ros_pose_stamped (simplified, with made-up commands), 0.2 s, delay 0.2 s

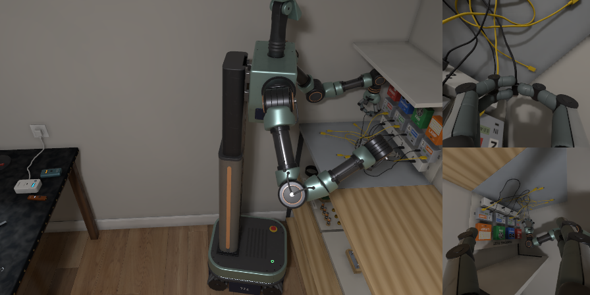R 476 -177 286, 30 76 -58, -93 36 0, 126, tips 0 -75 146, 12 74 147, -12 74 147. L 587 396 116, 4 14 -99, -79 62 5, 4, tips 0 11 129, 12 -9 131, -12 -12 132. Base. Camera 27 -1312 1096, -12 79 -60, 99 14 0
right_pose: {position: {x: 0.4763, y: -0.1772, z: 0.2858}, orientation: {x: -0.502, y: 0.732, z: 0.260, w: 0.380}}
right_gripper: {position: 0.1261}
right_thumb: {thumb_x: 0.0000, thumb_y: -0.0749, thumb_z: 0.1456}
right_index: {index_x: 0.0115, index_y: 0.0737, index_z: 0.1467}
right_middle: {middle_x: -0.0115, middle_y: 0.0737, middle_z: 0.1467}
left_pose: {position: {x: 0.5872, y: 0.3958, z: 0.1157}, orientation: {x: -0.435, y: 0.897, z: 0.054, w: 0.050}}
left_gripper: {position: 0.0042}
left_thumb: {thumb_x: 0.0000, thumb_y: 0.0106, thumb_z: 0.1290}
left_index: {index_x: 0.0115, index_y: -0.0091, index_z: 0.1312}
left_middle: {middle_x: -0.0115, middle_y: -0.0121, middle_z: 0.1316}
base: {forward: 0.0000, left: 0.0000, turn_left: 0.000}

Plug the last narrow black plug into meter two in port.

right_pose: {position: {x: 0.4764, y: -0.1772, z: 0.2856}, orientation: {x: -0.502, y: 0.732, z: 0.260, w: 0.380}}
right_index: {index_x: 0.0115, index_y: 0.0736, index_z: 0.1468}
right_middle: {middle_x: -0.0115, middle_y: 0.0736, middle_z: 0.1468}
left_pose: {position: {x: 0.6319, y: 0.4357, z: 0.1219}, orientation: {x: -0.157, y: 0.983, z: 0.053, w: 0.079}}
left_gripper: {position: 0.0000}
left_thumb: {thumb_x: 0.0000, thumb_y: -0.0081, thumb_z: 0.1148}
left_index: {index_x: 0.0115, index_y: 0.0071, index_z: 0.1200}
left_middle: {middle_x: -0.0115, middle_y: 0.0070, middle_z: 0.1194}
base: {forward: 0.0000, left: -0.0001, turn_left: 0.000}
